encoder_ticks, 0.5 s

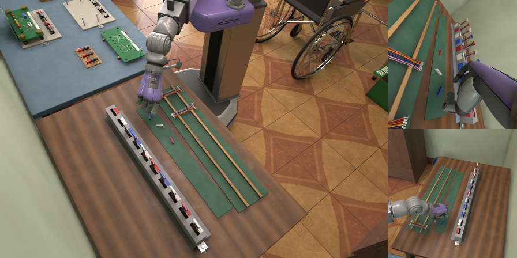R joints -49 83 58 2 -41 -29, 485 500 850, 30 -6 -95, 33 94 4, 11, tips 18 27 104, 18 69 105, 6 36 87, -9 31 78, -18 32 70. Torso joints 607. Base. Camera 649 1097 1593, -30 -50 -81, -90 43 7
1494,2993,58,2066,1587,1724,11,18,27,104,18,69,105,6,36,87,-9,31,78,-18,32,70,607,0,0,2048

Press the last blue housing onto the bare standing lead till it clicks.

1556,2976,84,2295,1515,1645,11,17,26,104,17,68,105,6,36,86,-9,31,77,-18,32,70,607,0,0,2048
